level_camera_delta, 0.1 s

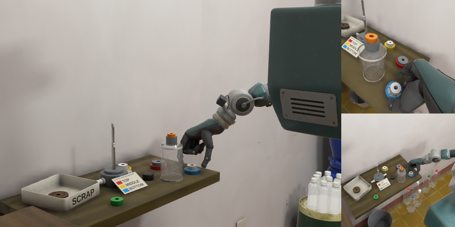R 65 380 1251, -19 91 -36, -89 -1 45, 37, tips 15 11 124, 15 83 125, 7 43 74, -10 40 66, -22 39 59. Base. Camera 412, 0 19 98, 100 0 0

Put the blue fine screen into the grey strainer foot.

R500514500500500500499t500501500i500499500m500500500r500500500l500500500 B500500500
